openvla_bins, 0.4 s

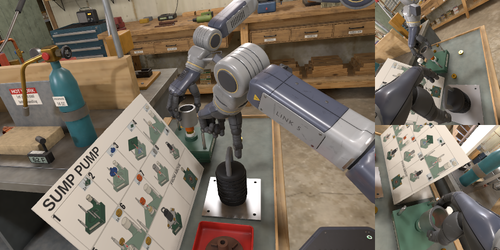R -1 -39 867, 16 86 49, -88 35 -32, 50, tips 16 14 124, 24 79 125, 6 78 125, -10 42 56, -22 42 51. L 93 39 631, 15 86 49, 33 42 -84, 84, tips 15 3 125, 24 -96 125, 6 -96 125, -10 -40 66, -21 -39 59. Base. Camera 546, -15 -86 -49

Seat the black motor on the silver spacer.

128 130 130 128 128 128 91 130 138 124 127 122 127 127 123 125 128 128 128 128 128 128 131 141 136 128 128 128 223 128 128 128 128 128 128 128 128 128 128 128 128 128 128 128 128 128 128
